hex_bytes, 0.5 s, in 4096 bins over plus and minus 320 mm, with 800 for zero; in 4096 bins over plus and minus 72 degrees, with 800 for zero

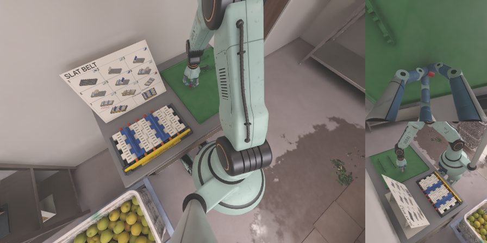R 56 648 536, 0 100 0, -29 0 -96, 5, tips 0 -3 144, 13 5 146, -13 5 145. Base. Head -34 68. Camera 1481, 0 93 38, 100 0 0

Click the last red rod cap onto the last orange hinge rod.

661A3176D7DF88D58EFFF800800800800800800800800800800800800800800
